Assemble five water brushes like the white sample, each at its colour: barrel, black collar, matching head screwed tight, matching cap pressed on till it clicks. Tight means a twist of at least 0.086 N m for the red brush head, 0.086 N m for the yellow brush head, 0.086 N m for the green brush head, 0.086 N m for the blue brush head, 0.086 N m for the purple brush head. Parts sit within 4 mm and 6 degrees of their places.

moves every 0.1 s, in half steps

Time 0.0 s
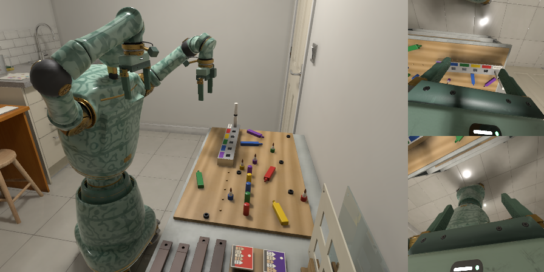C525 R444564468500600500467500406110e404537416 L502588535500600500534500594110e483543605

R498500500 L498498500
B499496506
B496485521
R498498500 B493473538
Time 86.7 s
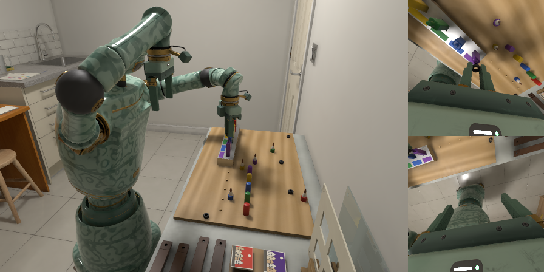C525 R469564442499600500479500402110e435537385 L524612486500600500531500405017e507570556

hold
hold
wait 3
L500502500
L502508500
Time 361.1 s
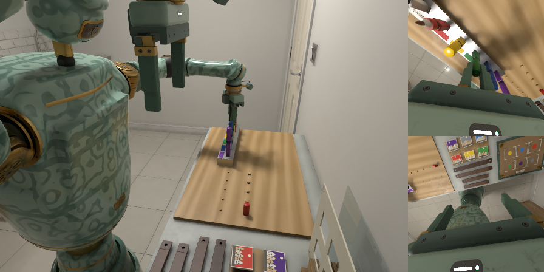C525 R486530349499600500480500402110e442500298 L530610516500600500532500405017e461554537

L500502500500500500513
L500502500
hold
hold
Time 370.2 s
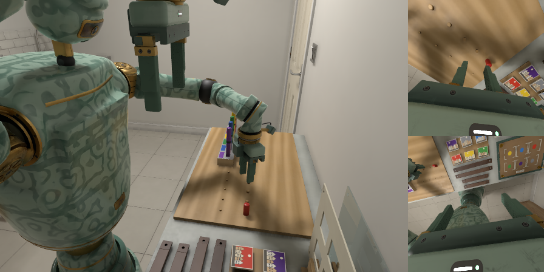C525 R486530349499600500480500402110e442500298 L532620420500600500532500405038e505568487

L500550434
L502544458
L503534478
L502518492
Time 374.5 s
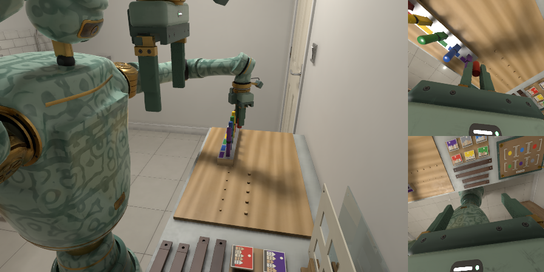C525 R486530349499600500480500402110e442500297 L534599487500600500532500405017e477555528

L500474606
L502476606
L502478608
L502482608
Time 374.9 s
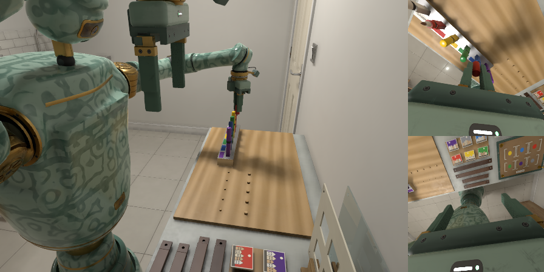C525 R486530349499600500480500402110e442500297 L535594511500600500532500405017e468553534

L502484610
L500492608
L502498608
L502512598
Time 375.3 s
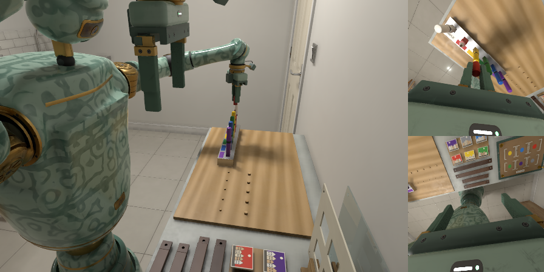C525 R486530349499600500480500402110e442500297 L535593535500600499532500405017e464552535

L503524584502500498500
L501532556
L502532528
L500520508
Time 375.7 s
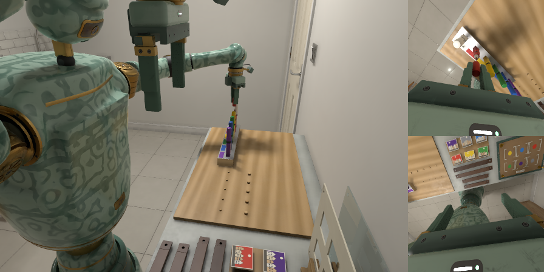C525 R486530349499600500480500402110e442500297 L536599545500600500532500405017e464553536

L500506500
hold
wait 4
L502502500
L506508498
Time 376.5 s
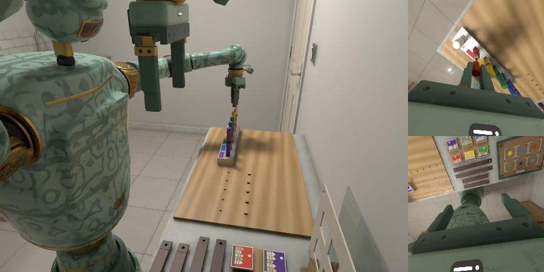C525 R486530349499600500480500402110e442500298 L536600545500600500532500405017e464553536

L504516498
L500524500
L500530500
L500534500
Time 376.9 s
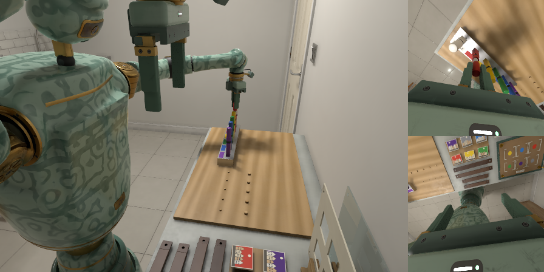C525 R486530349499600500480500402110e442500298 L536605545500600500532500405017e464554535

L500528500
L500520500
L498512500
L498506500
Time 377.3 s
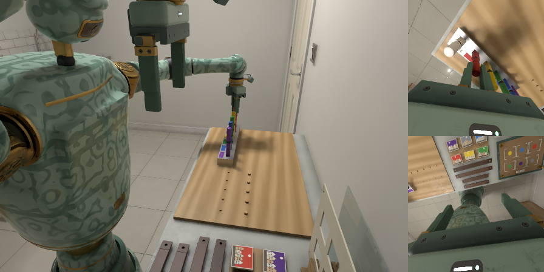C525 R486530349499600500480500402110e442500298 L537610545500600500532500405017e464555535

hold
L500502500498500500513
hold
hold
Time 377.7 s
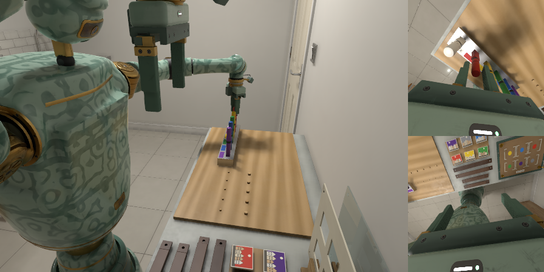C525 R486530349499600500480500402110e442500297 L536611545500600499532499405030e464555535

hold
L498494500
L498478500
L500460500
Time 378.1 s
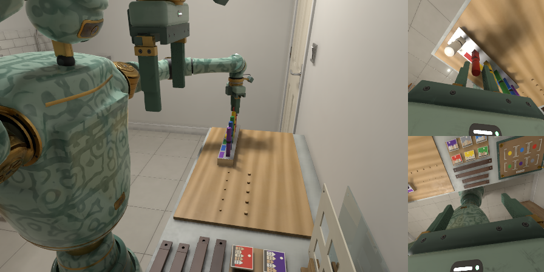C525 R486530349499600500480500402110e442500298 L536609545500600499532499405030e464555535

L500456500
L498464500
L498480500
hold
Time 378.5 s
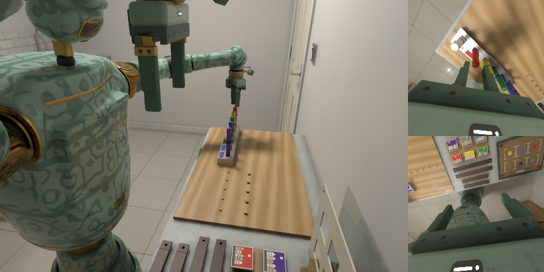C525 R486530349499600500480500402110e442500298 L536601545500600499532499405030e465554535

hold
L500500500500500500470
hold
hold
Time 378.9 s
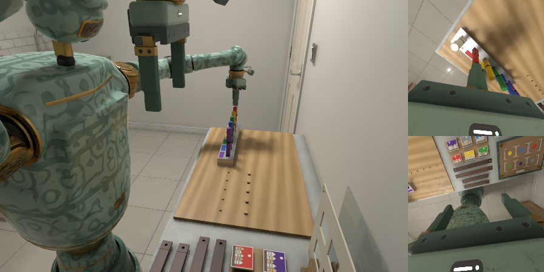C525 R486530349499600500480500402110e442500298 L537601545500600499532499405000e465554535

hold
hold
L498506498
L498512498
L500514500
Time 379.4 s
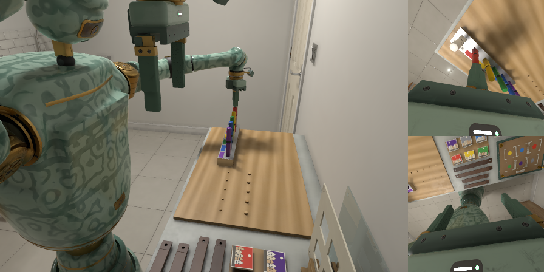C525 R486530349499600500480500402110e442500298 L536603545500600499532499405000e465554535

L500514500
L498516500
L500520500
L500524502500500502500
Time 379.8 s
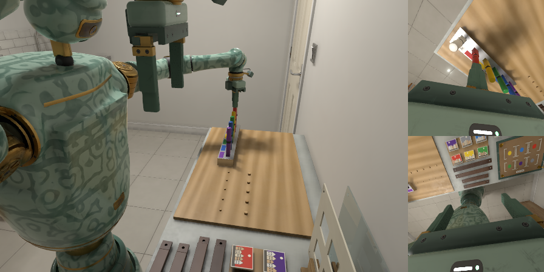C525 R485530348499600500480500402110e442500297 L536604545501600500532499405000e464554535

L500528502
hold
hold
hold
L502516502
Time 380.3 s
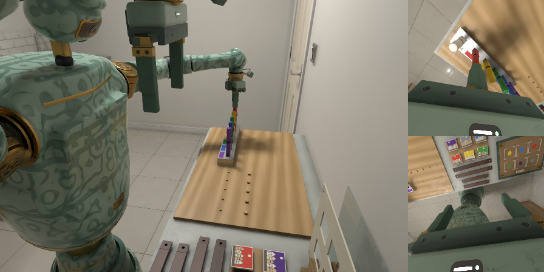C525 R485530348499600501480500402110e442500297 L536604545501600500532499405000e464554535

L500504502
L500494500
L500488500
L498488498
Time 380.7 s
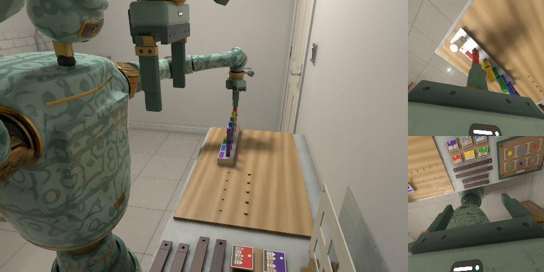C525 R486530349499600500480500402110e442500298 L537603545500600500532500405000e465554535

L498494498500500500530
L500498500
hold
hold
L498502500
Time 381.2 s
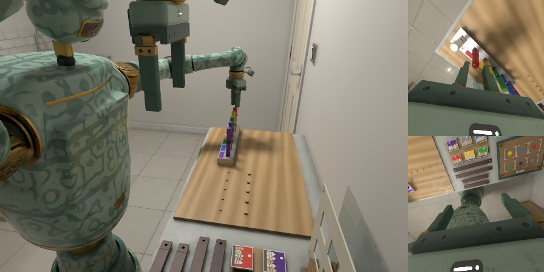C525 R486530349499600500480500402110e442500298 L537602545500600500532500405030e465554535

L498516500
L500532500
L500536500
L500530500
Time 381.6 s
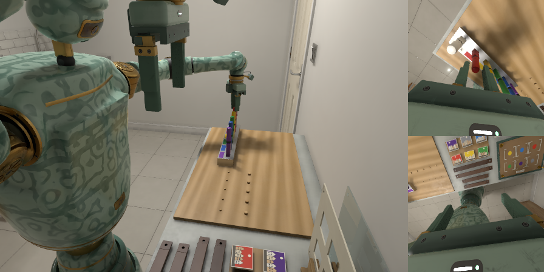C525 R486530349499600500480500402110e442500298 L537607545500600499532499405030e465555535

L498518500
hold
hold
L500498500
L500498500500500500487
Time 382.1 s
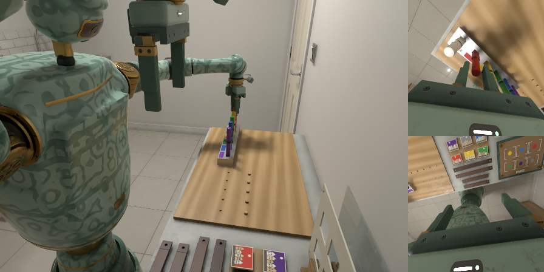C525 R486530349499600500480500402110e442500298 L536610545500600499532499405030e464556535

hold
hold
hold
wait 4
L500494500
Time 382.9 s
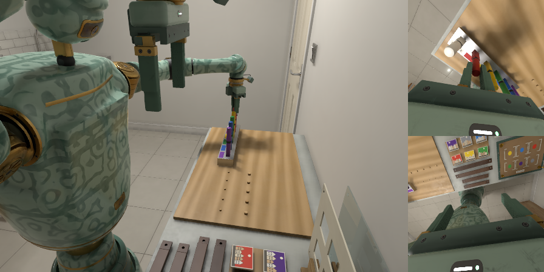C525 R486530349499600500480500402110e442500298 L536610545500600500532500405018e465556535

L498488500
hold
hold
L500498498
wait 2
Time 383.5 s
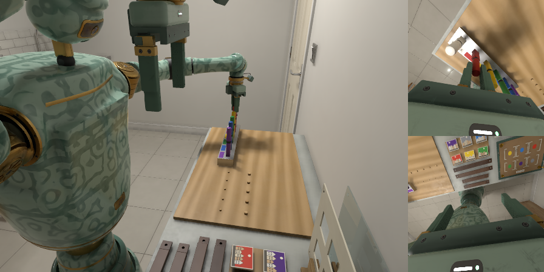C525 R486530349499600500480500402110e442500298 L536609545500600500532500405018e465555535

hold
L500504500
L500510500
hold
L498502500500500500522
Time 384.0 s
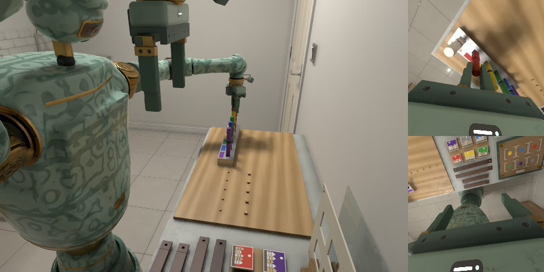C525 R486530349499600500480500402110e442500298 L537610545500600500532500405018e465556535

hold
hold
hold
L498494500
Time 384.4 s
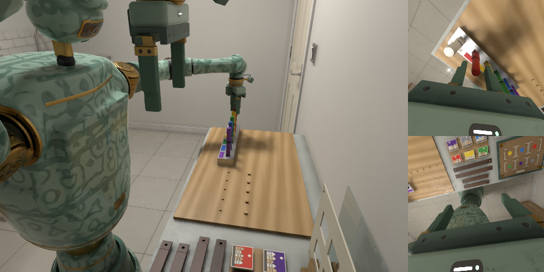C525 R486530349499600500480500402110e442500298 L536610545500600500532500405040e465556535

L494466500
L484436503
L462424508
L445428511
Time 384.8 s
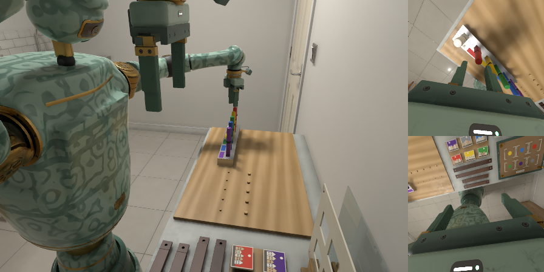C525 R486530349499600500480500402110e442500298 L533599546500600500532500405040e461552537

L439440512
L441450512
L456462509
L472474506
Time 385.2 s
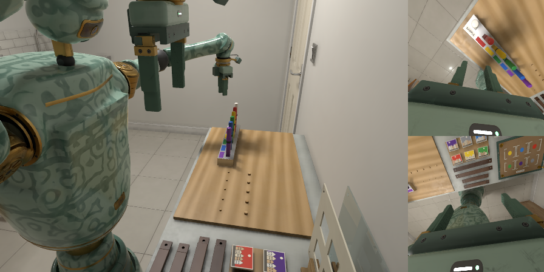C525 R486530349499600500480500402110e442500298 L521588548500600500532500405040e450547540

L486488503
L494496500
hold
hold
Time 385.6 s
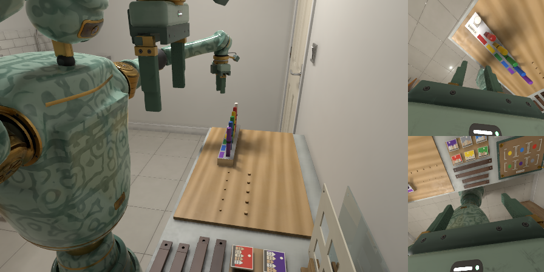C525 R486530349499600500480500402110e442500298 L519586548500600500532500405040e449547541

hold
hold
hold
hold
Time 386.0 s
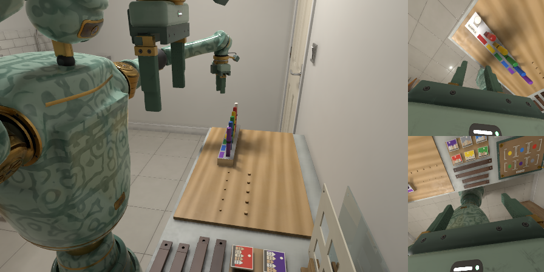C525 R486530349499600500480500402110e442500298 L519586548500600500532500405040e449547541

hold
hold
hold
hold
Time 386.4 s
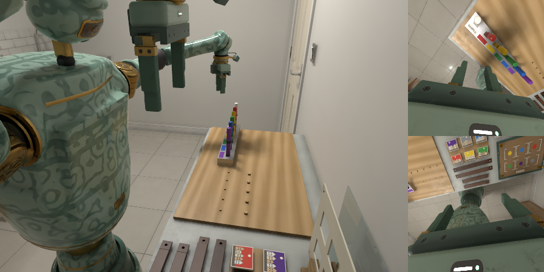C525 R486530349499600500480500402110e442500298 L519586548500600500532500405040e449547541

done
